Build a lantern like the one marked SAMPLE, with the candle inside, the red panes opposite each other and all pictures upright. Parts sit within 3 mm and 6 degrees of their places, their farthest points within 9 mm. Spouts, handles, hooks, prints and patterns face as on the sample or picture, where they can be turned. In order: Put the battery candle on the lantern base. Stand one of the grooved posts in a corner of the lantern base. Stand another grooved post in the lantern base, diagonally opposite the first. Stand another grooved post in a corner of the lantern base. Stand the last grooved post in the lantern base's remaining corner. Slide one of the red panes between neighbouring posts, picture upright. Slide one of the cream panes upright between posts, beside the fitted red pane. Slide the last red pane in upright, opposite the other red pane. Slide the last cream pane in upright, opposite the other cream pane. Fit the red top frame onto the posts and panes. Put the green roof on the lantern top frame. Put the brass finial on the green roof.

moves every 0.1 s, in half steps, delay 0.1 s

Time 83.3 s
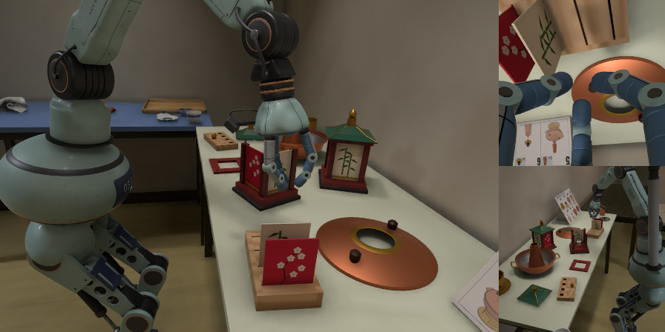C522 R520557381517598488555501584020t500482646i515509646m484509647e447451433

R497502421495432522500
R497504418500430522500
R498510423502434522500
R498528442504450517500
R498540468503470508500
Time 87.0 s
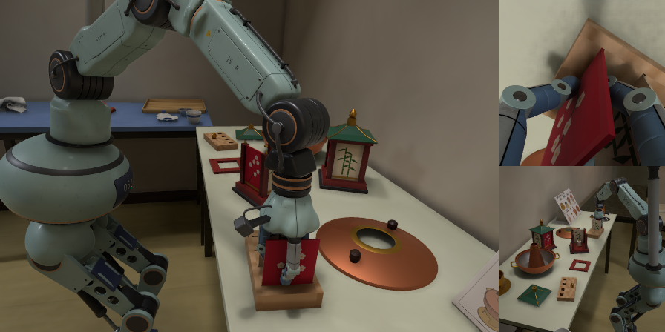C522 R519587357500600494485506599001t500490647i507505647m494505647e461481410

R500448500
R501420502
R500406504500502500500
R500402514499504498500
R500402529497508495500
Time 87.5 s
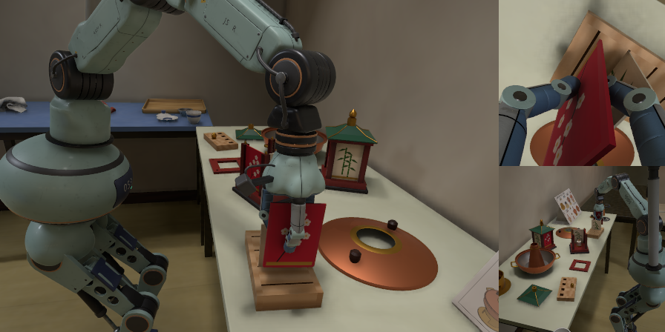C522 R519569358501600493486507599001t500490647i507505647m494505647e458473413

R500416552493514490500
R502428573493520485500
R503452589494524483500
R503472596495528482500
R504482602500530481500
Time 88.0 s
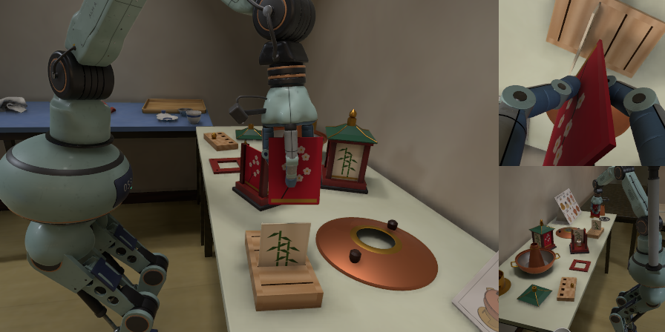C522 R519551373510599486502514599001t500490647i507505647m494505647e448454428

R504488602502528482500
R505490604506528484500
R504490602510528486500
R504492602512528490500
R504492602513528494500
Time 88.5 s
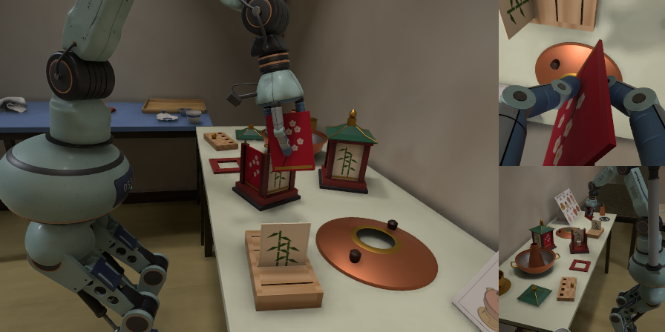C522 R521546404523596484534507594001t500490647i507505647m494505647e439443444

R506490601516530499500
R506490601517530504500
R507490603516528506500
R508490600515528512500
R509490602514530517500
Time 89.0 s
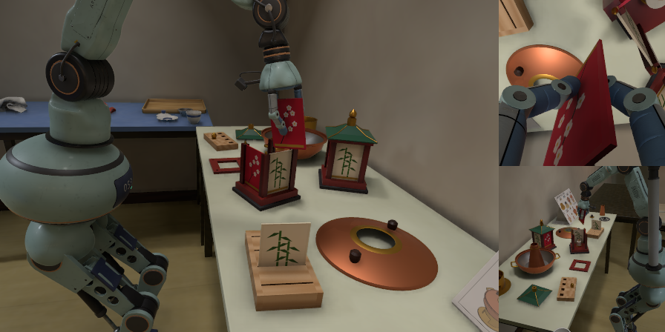C522 R522544433518598491559497581001t500490647i507505647m494505647e436440453

R509492602512530518500
R509494602509530521500
R508500597507530522500
R507520569504522517500
R503536538502512511500
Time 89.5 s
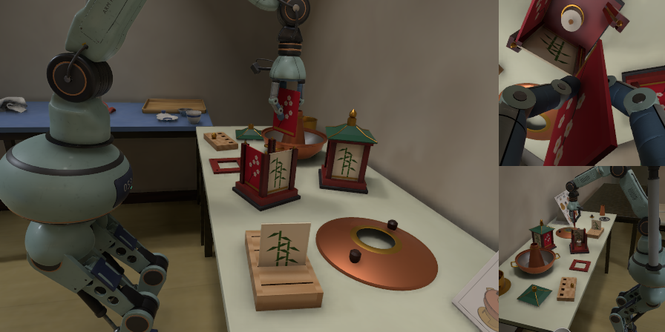C522 R524542458499600495578504563001t500490647i507505647m494505647e444445460

R501528516
R500510504501502502500
hold
hold
R500508500498500494500
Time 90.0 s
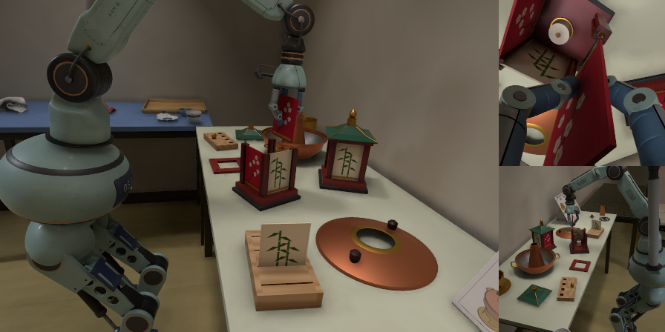C522 R524547463494600496581508558001t500490647i507505647m494505647e449448461

R502516499496502491500
R502516499496502493500
R500516500
R500514500
R500512500
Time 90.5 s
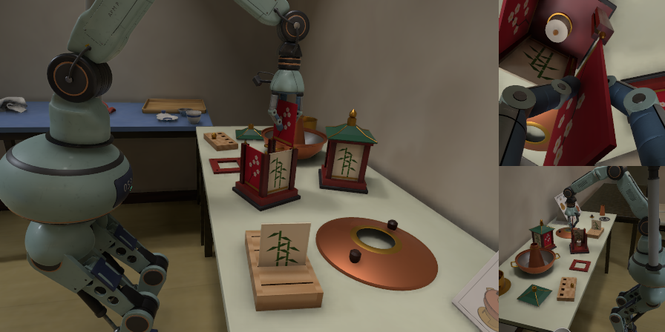C522 R525551463498600493582505557001t500490647i507505647m494505647e448448462

R500508500
hold
hold
hold
R500520500
R500540500
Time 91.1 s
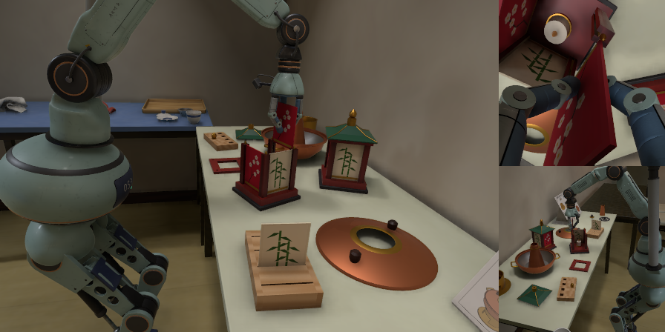C522 R525553463498600493582505557001t500490647i507505647m494505647e449448462

R502554499
R500562500
R499566498
R499568498
R500562500
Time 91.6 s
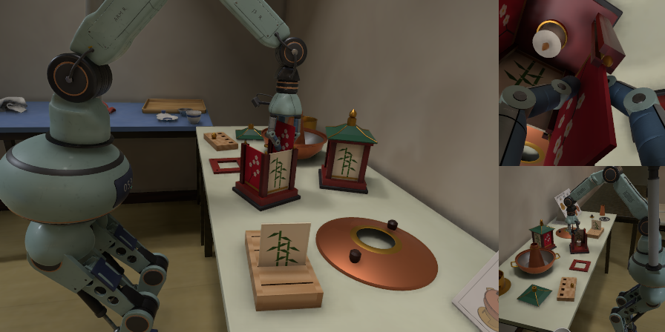C522 R524568463498600493582505557001t500490647i507505647m494505647e455454462

R500554500
R498542501
R500528500
R500514500
hold
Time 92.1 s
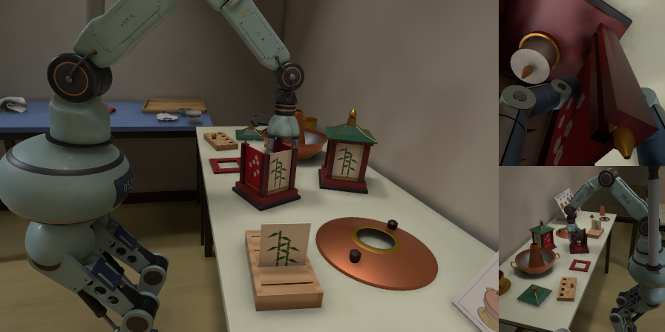C522 R524581463498600494582505557001t500490647i507505647m494505647e461460463

hold
Rt500504499i496497498m504497498
Rt500500499i500499500m501500500
Rt500498500i502501500m498501500
Rt500496500i504502500m496502500
Rt500491500i508504499m490505499
Ri509504500m490504500
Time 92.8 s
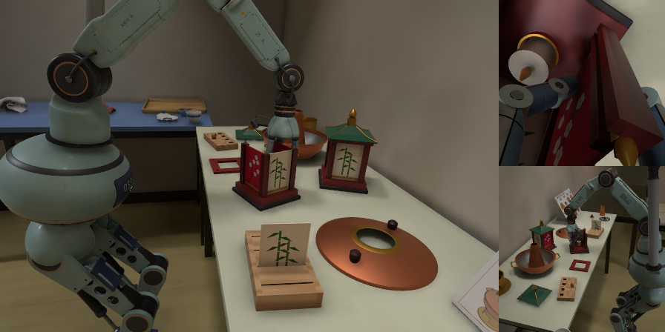C522 R524581463498600494582505557005t500488647i509506647m493506647e461460463

Rt500496500i506503500m493502500
Ri502501500m498500500
Rt500501500
hold
hold
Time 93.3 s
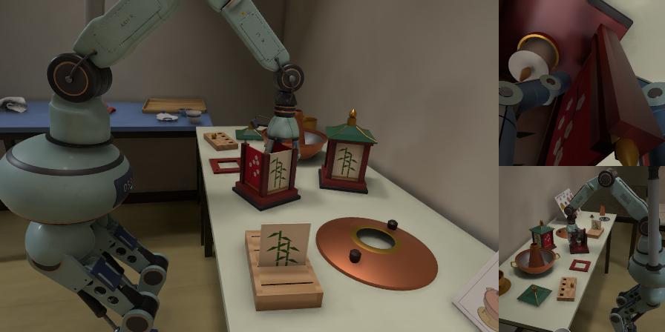C522 R524582463498600494582505557020t500481647i516509646m484509647e461460463

R500476500m499500500
R500450500
R500424500
R499408498
R497404488499496498500
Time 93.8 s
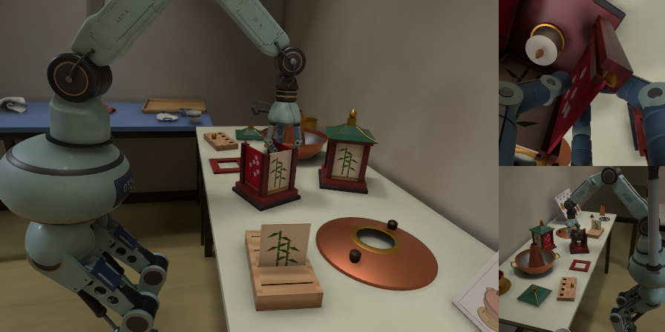C522 R524569463499600494582505557021t500482647i516509646m484509647e457455462

R496412472500490493500
R494442439497480485500
R491476413496472479500
R491496401493466478500
R490504399488466482500
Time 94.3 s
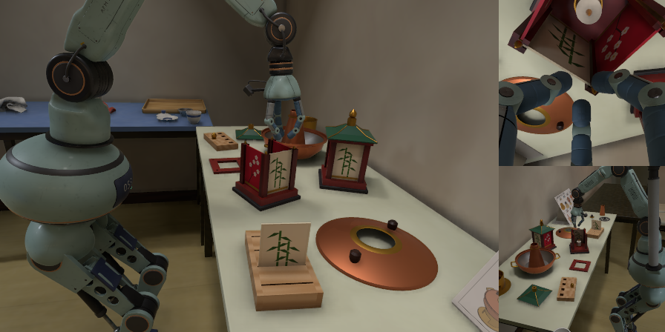C522 R523553448512599493571496571021t500482647i516509646m483509647e443444458

R490506399486466485500
R492506400484466489500
R492506400482468495500
R492506400483468499500
R492508400484468505500
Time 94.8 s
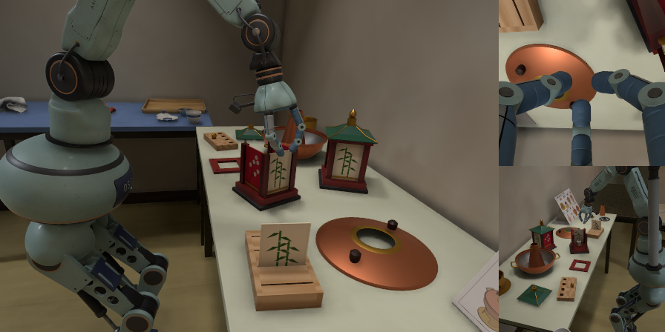C522 R521554420526596487544501590021t500482647i516509646m483509647e438442450

R491506398486468511500
R494506399488468515500
R495506401493468519500
R495506396497468521500
R495506396501468523500
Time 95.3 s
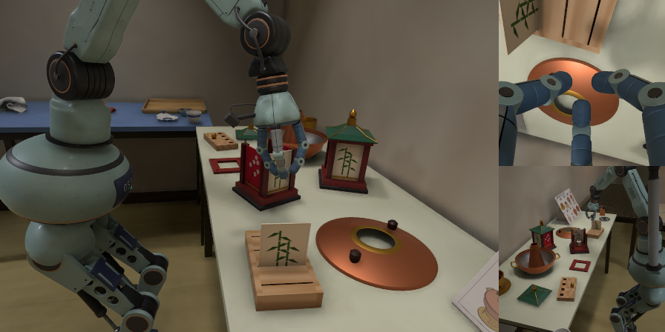C522 R519556395519597485517512598021t500482647i516509646m483509647e444447439

R495510401505468526500
R495516408506470524500
R496530436505478516500
R499538465503488508500
R500526488
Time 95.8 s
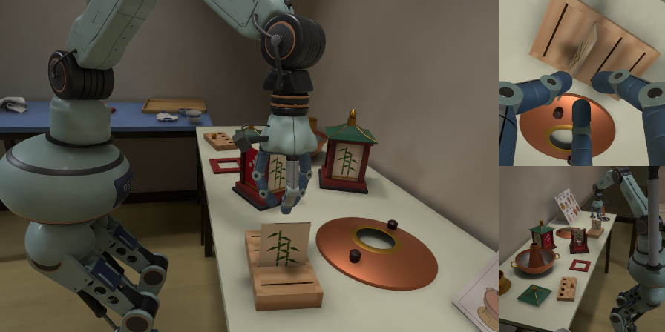C522 R517562370501600494486506599021t500482647i516509646m483509647e453461423

hold
R500500500500500500500
hold
hold
R500524500
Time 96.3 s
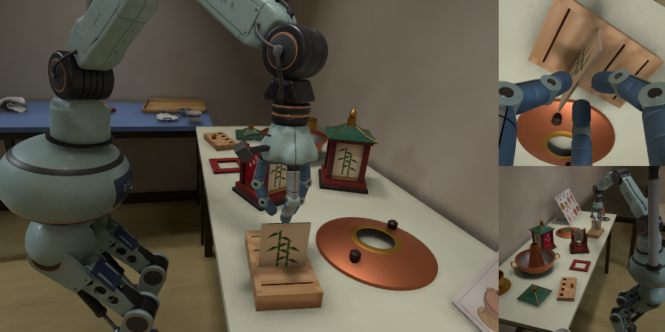C522 R517564369500600494485506599021t500482647i516509646m483509647e455464421

R497550499500502500500
R499578498
R502588499
R500580500
R500558500
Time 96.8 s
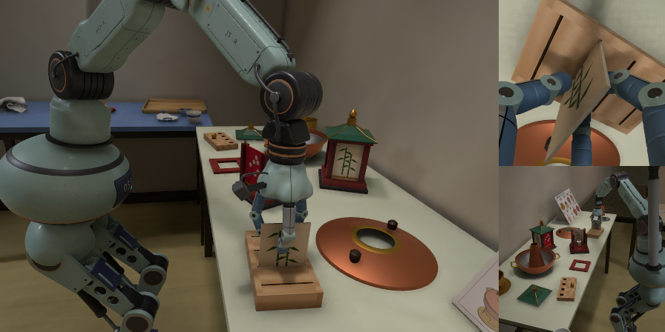C522 R517581369500600494486506599021t500482647i516509646m483509647e459470418

R500530500
hold
hold
hold
Rt500505500i496498500m504498500
hold
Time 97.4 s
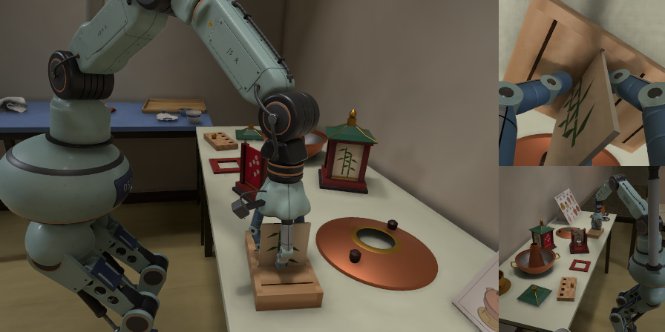C522 R517587369500600494485506599021t500482647i516509646m483509647e461474416

Rt500505500i496497500m505498500
Rt500505500i496497500m505498500
Rt500505500i496497500m505498500
Rt500505500i496497500m505497500
Rt500501500i495497500m505497500
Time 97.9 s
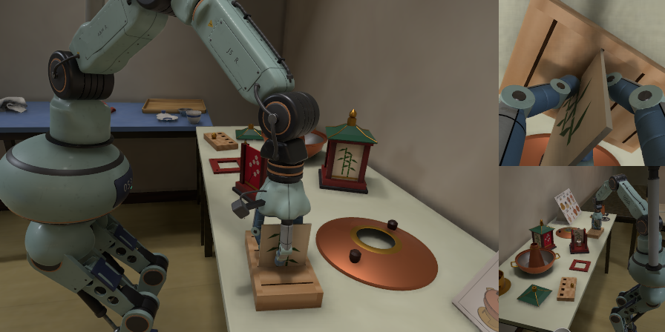C522 R517587369500600494485506599006t500490647i510506647m490507647e461474416

Ri495497499m500499499
Rt500500499i494496499
Rt500507497i496496497m505496497
Rt500510496i492494494m510493495
hold
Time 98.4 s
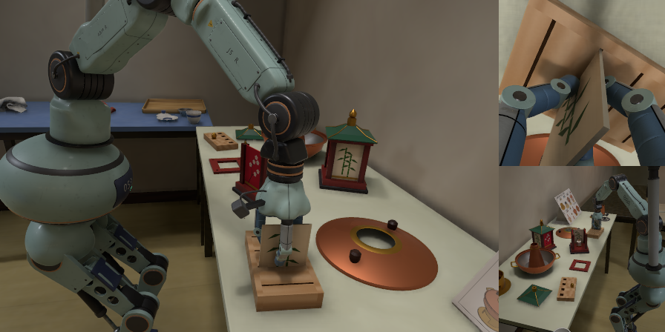C522 R517587369500600494485506599002t500490647i507505647m492505646e461474416

hold
hold
R500478500
R499452503
R497428514498498497500
R495418529496496493500
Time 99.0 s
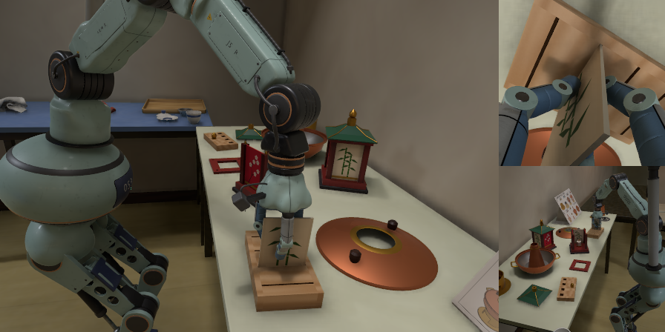C522 R517582369500600494485506599001t500491647i506505647m494505646e459471417

R492428558492492488500
R489448583489488483500
R489458593488486482500
R486462592491486482500
R488462591495488484500
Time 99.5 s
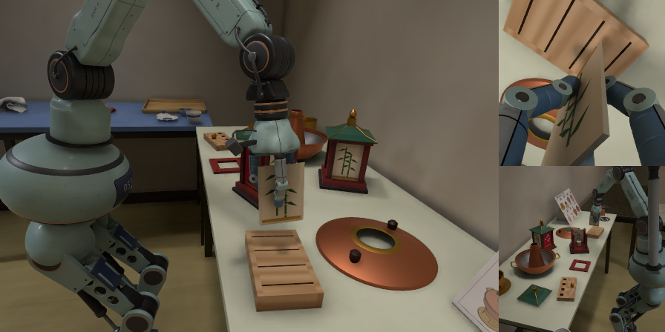C522 R515565386514598486478517596001t500491647i506505647m494505646e448451433

R488462591496488486500
R489464593496486491500
R489462593498486494500
R489462593502486496500
R490462592504488500500
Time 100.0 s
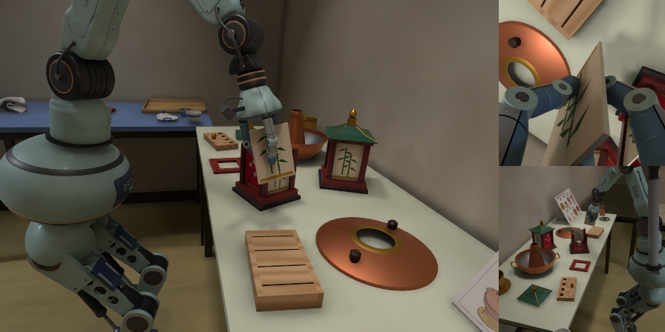C522 R512554411527595484469525592001t500491647i506505647m494505646e433439448

R492462591506488506500
R492462591505486511500
R492462594506486513500
R490462592506488517500
R492462591506488520500
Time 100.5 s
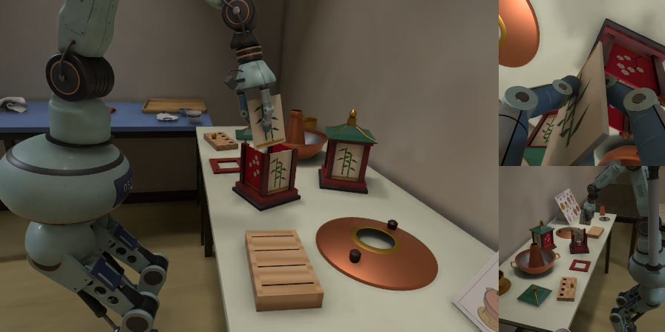C522 R509543437524597490456520588001t500491647i506505647m494505646e423434456

R494470594505486523500
R495496589505488526500
R496524579502490525500
R498546552501494516500
R500552522502496506500
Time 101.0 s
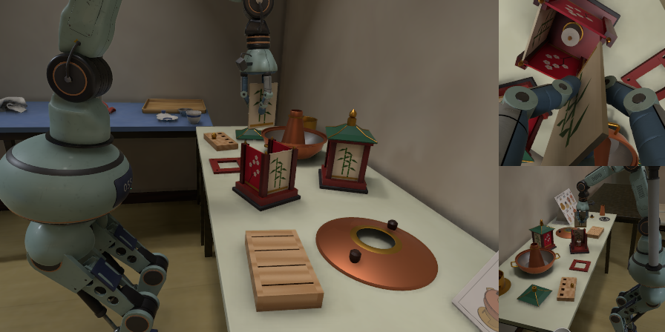C522 R507540461504600494444507583001t500491647i506505647m494505646e427436460

R499534506
hold
hold
hold
R499508498501500494500
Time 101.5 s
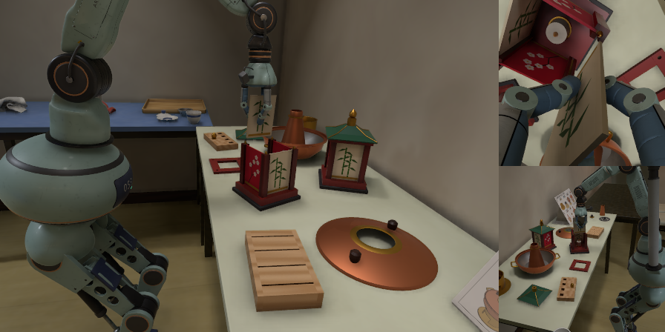C522 R506547464502600495443505582001t500491647i506505647m494505646e432438461

R497516499501498490500
R496516500499498491500
R498514501
R500514500
R500514500
